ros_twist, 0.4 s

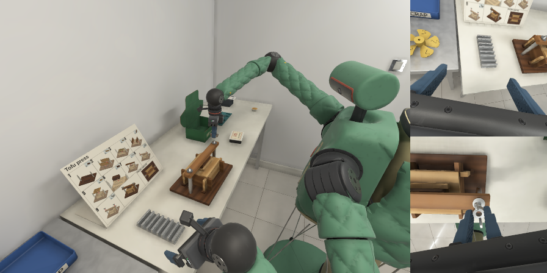R 637 37 209, 0 0 -100, 37 -93 0, 20. L 376 612 232, 73 -16 -67, -15 -99 8, 110. Base. Camera 139 871 753, 48 -72 -50, -83 -55 0

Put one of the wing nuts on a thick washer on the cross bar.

right_twist: {linear: {x: -0.001, y: 0.001, z: -0.002}, angular: {x: 0.00, y: 0.00, z: 0.00}}
right_gripper: {position: 0.000}
left_twist: {linear: {x: -0.001, y: 0.000, z: 0.000}, angular: {x: 0.00, y: 0.00, z: 0.00}}
left_gripper: {position: 0.110}
cmd_vel: {linear: {x: 0.000, y: 0.000}, angular: {z: 0.002}}
